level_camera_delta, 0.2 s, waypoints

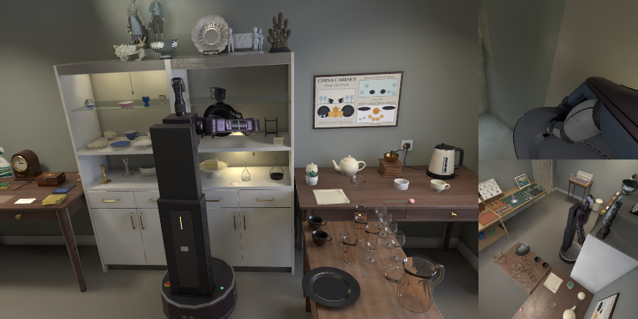R -87 515 2418, -83 -54 13, 29 -22 93, 0, tips 13 33 104, 17 44 106, 2 43 105, -10 44 101, -22 44 91. Base. Camera 1790, -2 35 94, 100 6 0

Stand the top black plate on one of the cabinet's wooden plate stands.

R490499526500501502501t506534480i499480490m501496499r501497499l500500500
